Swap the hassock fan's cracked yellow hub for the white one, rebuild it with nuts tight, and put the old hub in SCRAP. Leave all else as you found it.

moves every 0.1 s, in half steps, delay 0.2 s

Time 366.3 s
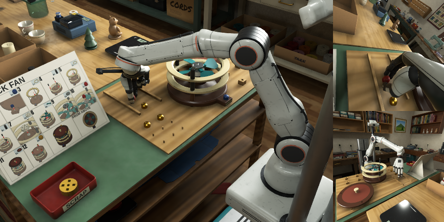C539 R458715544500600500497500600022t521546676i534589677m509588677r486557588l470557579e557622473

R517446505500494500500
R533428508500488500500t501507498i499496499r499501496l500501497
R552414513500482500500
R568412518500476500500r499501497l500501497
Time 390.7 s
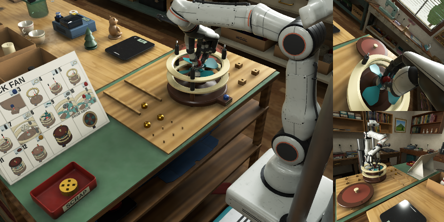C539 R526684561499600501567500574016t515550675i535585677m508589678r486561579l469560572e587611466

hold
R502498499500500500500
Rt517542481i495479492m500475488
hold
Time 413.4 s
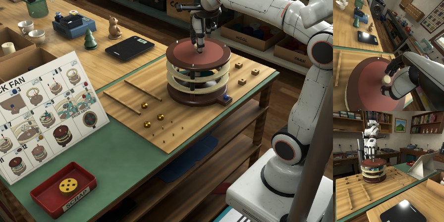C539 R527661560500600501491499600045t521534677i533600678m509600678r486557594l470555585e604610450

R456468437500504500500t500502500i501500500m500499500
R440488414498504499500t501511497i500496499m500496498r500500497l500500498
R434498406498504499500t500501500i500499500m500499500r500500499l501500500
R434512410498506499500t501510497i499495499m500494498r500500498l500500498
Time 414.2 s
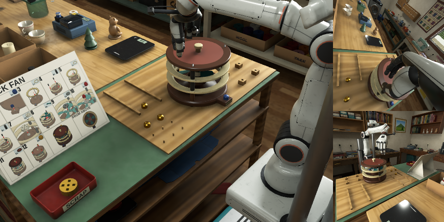C539 R504659529500600501498499600033t521540676i534595678m509594677r486557593l470555584e604610453

R464596450498504501500
R470602458496504501500
R475606464498506501500
R481596472
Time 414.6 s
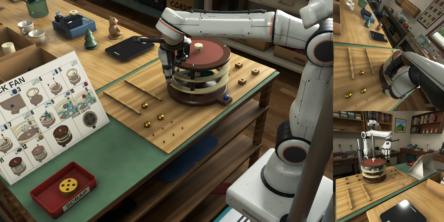C539 R496679518500600501502499600036t521538677i534595678m509595678r486557594l470555585e600610455

R486582477498504501500
R492556485
R496532493
R499512498
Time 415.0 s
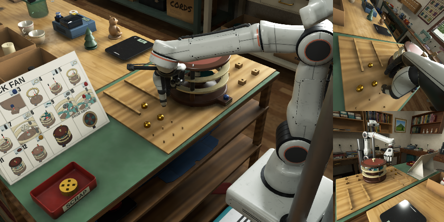C539 R492697512500600500505500600036t521538677i534595678m509595678r486557594l470555585e594610457

R501504498500500500500
R502502499
hold
hold
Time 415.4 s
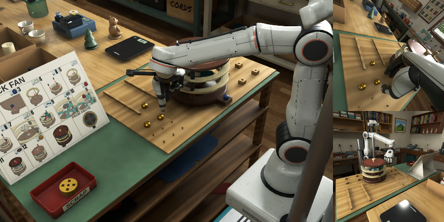C539 R492699512500600500505500600036t521538677i534595678m509595678r486557594l470555585e594610457

hold
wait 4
R494512500
R487526501
R485536500
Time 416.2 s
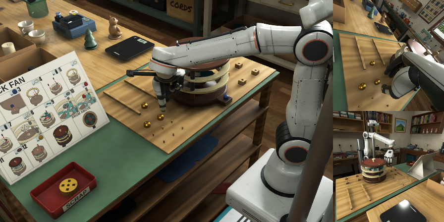C539 R491700512500600500505500600036t521538677i534595678m509595678r486557594l470555585e593610457

R489540501
R494542500
R498536499
R502528501
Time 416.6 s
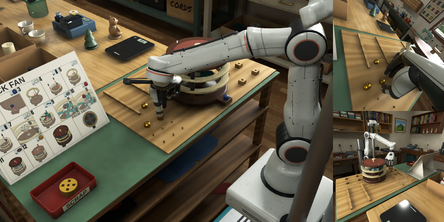C539 R489709512501600500505500600036t521538677i534595678m509595678r486557594l470555585e587611458

R502522501
R502514501
R502508501t500504500i500496500m500498501
R502504501t500510500i500491500m500492501
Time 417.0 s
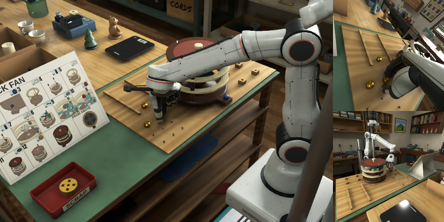C539 R488714512500600500505500600036t521538677i534595678m509595678r486557594l470555585e586611458

R502502501t500505500i500495500m500496500
Rt501506499i500497499m500498499r500500498l500500499
Rt501510498i499495499m500496498r500500496l501500496
Rt501512497i499494498m500495498r500500496l501501496
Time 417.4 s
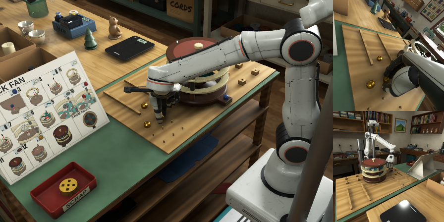C539 R488715512500600500505500600024t521544677i534588678m509590678r486557594l470555584e585611458

Rr500500496l501501496
Rr500500496l501501496
Rr500500496
R502498501r500501496l501501497
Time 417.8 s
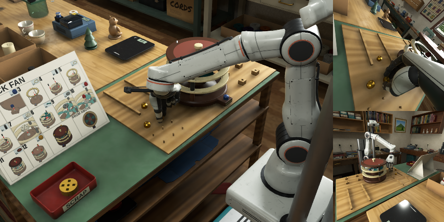C539 R488715512500600500505500600018t522548676i533586677m509588677r486557588l470556579e585611458

R502486501r500501496l500501497
R502472501
R505452504500494500500m500496499r499501496l500501497
R512434508500484500500
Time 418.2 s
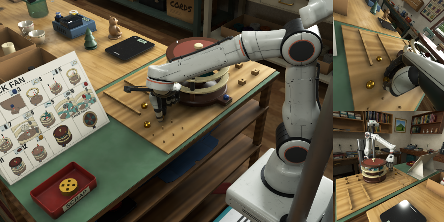C539 R489712512500600500505500600018t521548676i533586677m509588677r486558584l470558575e586611458

R521416514500470500500
R530408519500456500500r500502498l500501498
R533404522500450500500
R533404522500450500500
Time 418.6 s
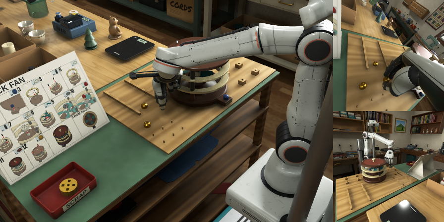C539 R492696515501600500483500599017t521548676i533586677m509587677r486558581l469559573e600610455

R535412523499452502500r499502499
R537416523501452502500
R538428526502454501500
R540440528500456500500
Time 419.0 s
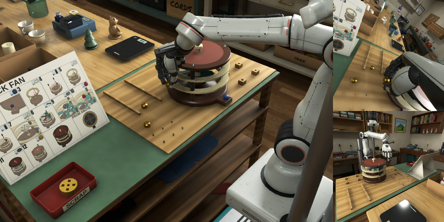C539 R499676519500600500448500585017t521548676i533586677m509587677r485561579l469559572e614612448

R542452529500458500500
R547460532500460500500
R554466536500460500500
R553472538500462500500
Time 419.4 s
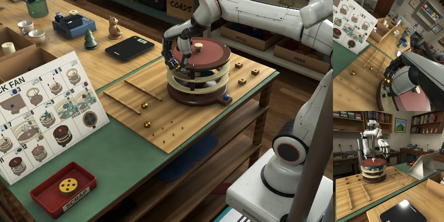C539 R509665526500600500423500563017t521548676i533586677m509587677r485561579l469559572e615613441

R554482536501464498500
R547492532501472498500
R531500522498482499500
R518502511499490498500
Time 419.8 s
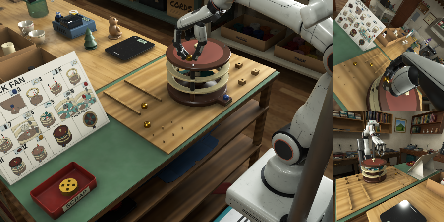C539 R520660533499600501409499541017t521548676i533586677m509587677r485561579l469559572e610612440

R509502505
hold
R502500501
hold
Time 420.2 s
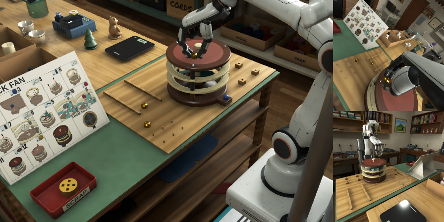C539 R522661535500600500407500537017t521548676i533586677m509587677r485561579l469559572e608612440

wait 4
R500498500500498500500
hold
hold
R502500501
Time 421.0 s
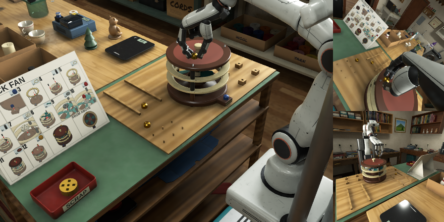C539 R522661535500600500407500536017t521548676i533586677m509587677r485561579l469559572e608612441

R501502498
R501504496
R499506496
R500508494
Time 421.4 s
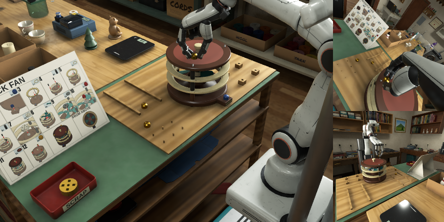C539 R522661535500600500407500536017t521548676i533586677m509587677r485561579l469559572e608612441

R500508494
R499506496
R497506495
R498508493
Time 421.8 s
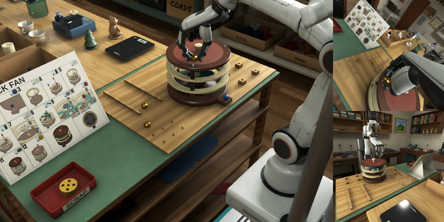C539 R522663534500600500407500536017t521548676i533586677m509587677r485561579l469559572e609612440

R499508496
R501506498
R500504500
R498504501
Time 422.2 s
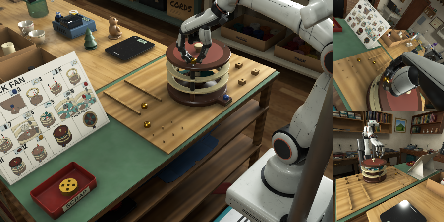C539 R521665533500600500407500536017t521548676i533586677m509587677r485561579l469559572e609612439

R498506501
R499506502
R501504502
R502506501
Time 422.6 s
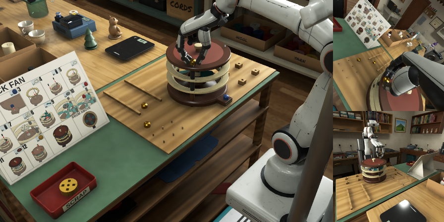C539 R521666533500600500407500536017t521548676i533586677m509587677r485561579l469559572e609612440

R501508498
R500508500
R500498500
R502498501
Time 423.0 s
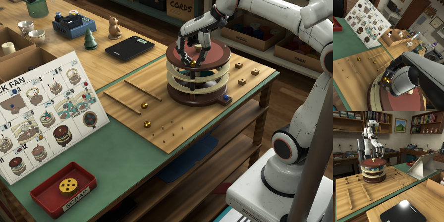C539 R521667533500600500407500536017t521548676i533586677m509587677r485561579l469559572e609612439

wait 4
R500500500500504500500
R500500500500516500500
R502500501500528500500
R502500501500536500500
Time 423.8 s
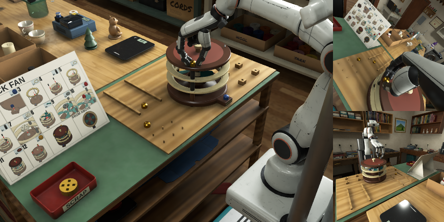C539 R521668533500600500408500539017t521548676i533586677m509587677r485561579l469559572e610612439

R502500501500538500500
R502500501502536501500
R502500501502536501500
R500500500500536500500
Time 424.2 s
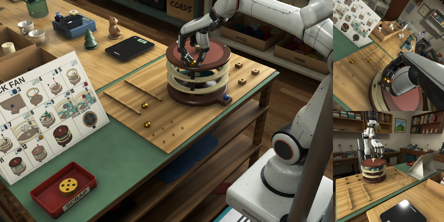C539 R521668533500600499421501562017t521548676i533586677m509587677r485561579l469559572e615613436

R500498500500536500500
R502498501500536500500
R502500501500532500500t501506499i500498500
R502498501500520500500t500502500i500499500m500499500
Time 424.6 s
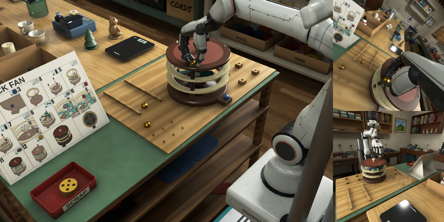C539 R521668533500600499441500581017t521548676i533586677m509587677r485561579l469559572e618614437

Rt500499500i500501500m500501500
Rt500498500m500501500
Rt500498500i500502500m500502500
Rt500498500i500502500m500503500
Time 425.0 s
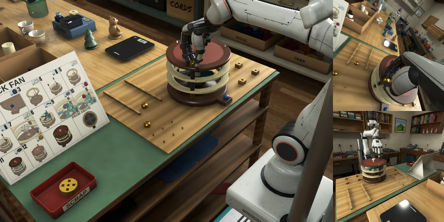C539 R521668533500600499452500588021t522546676i534588678m509588678r485561579l469559572e619614438

R500500500t500496500i500504500m500504500
hold
Rt500496500m500502500r500499502l500499502
Rt500497500i500501500m500501500r501497509l500497508
Ri500501500m500501500r501498506l500498506
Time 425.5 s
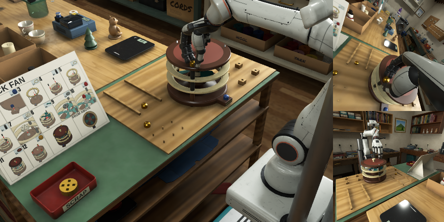C539 R521668533500600499452500588028t521543676i534592678m509592678r485561579l469559572e619614438

Rt500498500r501499504l501498508
R503498505i500501500r500497505l501499506
R512500524l502498504
R517502540502500501500l501500502
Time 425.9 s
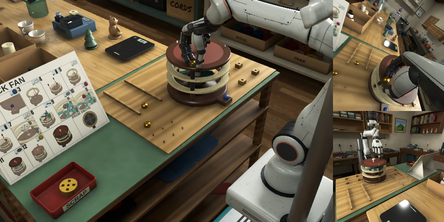C539 R521668533500600499452500588032t521540676i534593678m509593678r487558586l469556580e618614438

R496502522r500500502l501500501
R469502491r500501502
R455500475l500500501
R456498471t505504500r499501502
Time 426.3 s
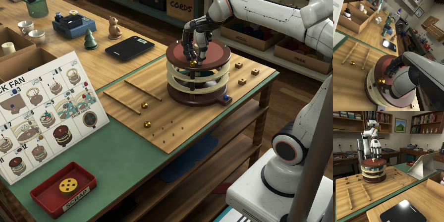C539 R521668538500600500452500587035t519537676i534593678m509593678r486556591l470555584e616613440

R484498462t505508499
R517500455t502505500
R538498476t500501500
R546500507
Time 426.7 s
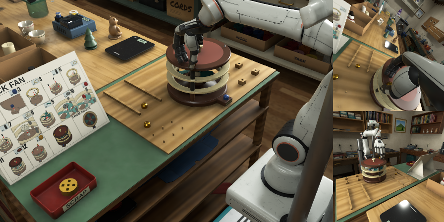C539 R515668530500600500452500588032t522540676i534593678m509594678r486557593l470556585e620614440

R550502523t499499500m499493498
R544500527m499491498
R519502541499502498500m500496499
R487502546i498492499m501500500
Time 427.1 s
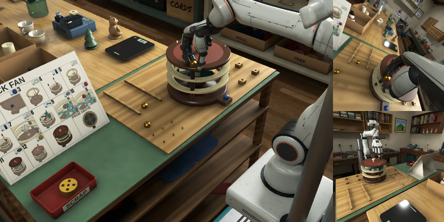C539 R524668531499600501451499587036t522540677i535600679m509594678r486557594l470556585e621615434

R465500521i499497500m500502500
R457498492i500499500
R455498476i500501500
R456498471t505503500
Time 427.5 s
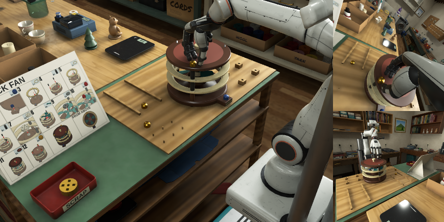C539 R521668537500600499452501588033t519538677i533592678m509593678r486557594l470556585e616613440

R483498460t506507499i500501500
R517500455
R540498478t500501500
R545500509
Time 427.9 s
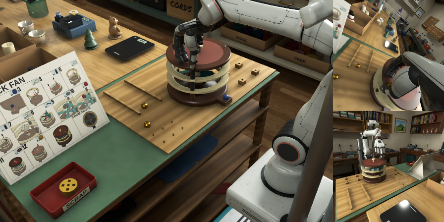C539 R515668530500600500452500588033t522539677i533593678m509594677r486557594l470556585e619614440

R550502523t499499500m500493498
R546500528m500491498
R520500539
R489500547i498492498m500500501
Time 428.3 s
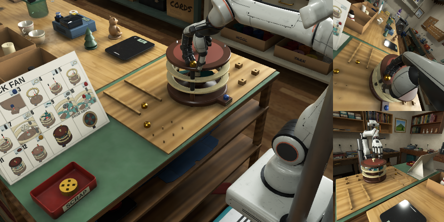C539 R524668531499600500452500587037t521540677i535600679m509594678r486557594l470556585e621615435

R464500523i500497499
R457500492i500499500
R455498475i500501501m500501500
R456498471t505504500
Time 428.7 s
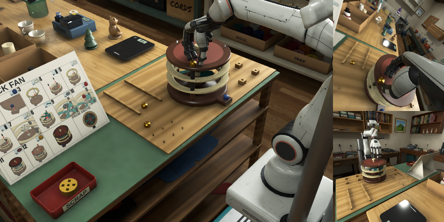C539 R521668537500600499452501588034t519537677i533593677m509593678r486557594l470556585e616613440

R484498462t505507499
R517500455t502504500
R540498478t500501500
R545500509
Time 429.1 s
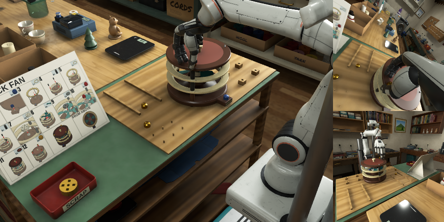C539 R515668530500600500452500588033t522540676i533594678m509594678r486557594l470556585e619614440

R550502523t499499500m499493498
R546500528m499491497
R519500541i499494499
R487500546i499491498m500499500
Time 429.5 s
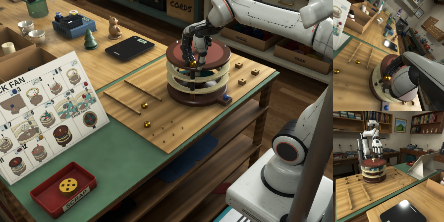C539 R524668531499600500452500587036t522540677i535600680m509595678r486557594l470556585e621615435

R464500523i500497499m500502501
R459500492
R457498475i500501500
R456498471t505503500i500501500
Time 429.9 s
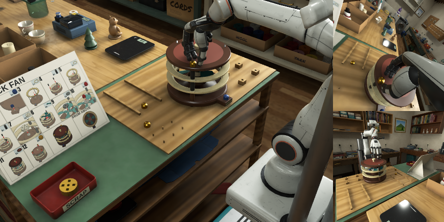C539 R521668537500600499452501588034t518538677i533592678m509593678r486557594l470556585e616613440

R484498462t505506499
R517500455
R540498478t500501500
R545500509
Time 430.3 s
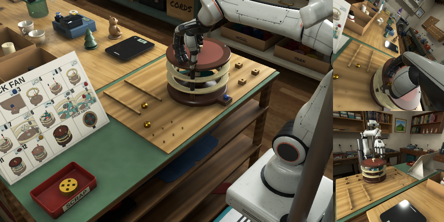C539 R515668530500600500452500588033t522539676i534593678m509594678r486557594l470556585e620614440

R549502525m499493498
R546500528m499491497
R520500539
R487500546i498492499m500499500
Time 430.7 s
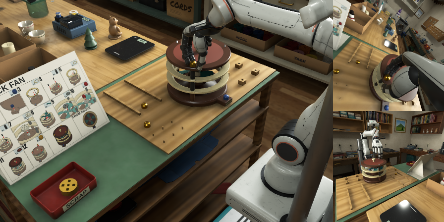C539 R524668531499600500451499587036t522540677i535600679m509594678r486557594l470556585e621615435

R464500523m501501501
R457500492i500499500
R455498475i501501500m500501500
R458498471
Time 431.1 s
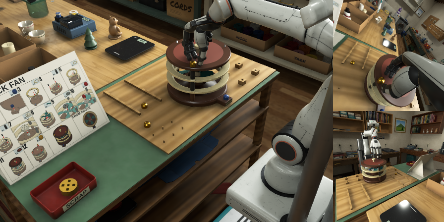C539 R521668537500600499452501588033t518538677i533592678m509593678r486557594l470556585e616613440

R484500462t506507499i500501500
R517500455t502503499
R538498478
R545498509t499499500
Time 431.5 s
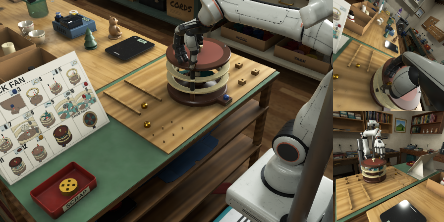C539 R515668530500600500452500588032t522540677i534593678m509594678r486557594l470556585e620614440

R551502525m500493498
R544500527m500491498
R518500539m500496499
R487500546i499492499m499500500
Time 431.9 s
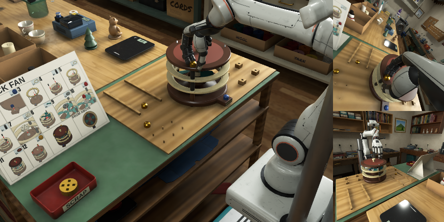C539 R524668531499600500452500587037t522539676i535600679m509594678r486557594l470556585e621615435

R466500523m500502500
R459500492i500499500
R455498475i500501500
R453498474t505504500
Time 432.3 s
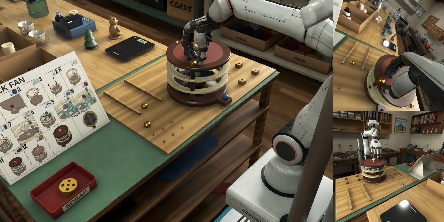C539 R521668537500600499452501588034t519537677i534592678m509593678r486557594l470556585e616613440

R470498487t505507499
R491500495
Rt500501500
Rt499499500
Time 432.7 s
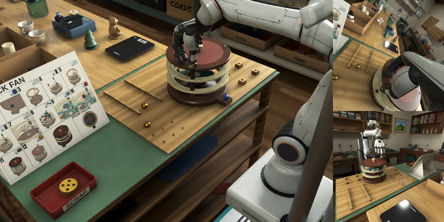C539 R513668533501600500452500588033t522540676i534593678m509594677r486557594l470556585e615612443

R503498497
R515498477
R528500460
R538498478
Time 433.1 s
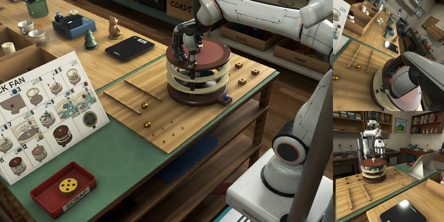C539 R514668532500600500452500588033t522539676i534593678m509594677r486557594l470556585e617613442

R543500508
R549502525m499493499
R546500528m499491498
R520498539m499494499
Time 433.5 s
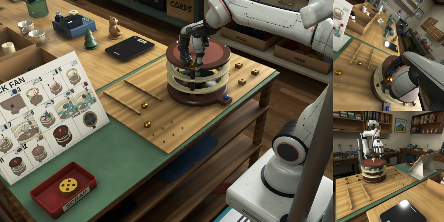C539 R522668530499600500452499588037t521539676i534595678m510599679r486557594l470556585e621615436

R487500546i498492498m500499499
R464500523m500501500
R457500492i500499500
R455498475i500501501m500501501
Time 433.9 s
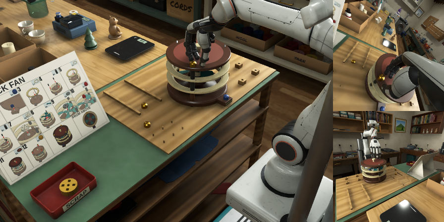C539 R523668538500600499452500588032t521539676i533593678m509592677r486557594l470556585e616613439

R458498471t505504500
R484500462t505507500
R517500455t502503500
R538498478t500501500
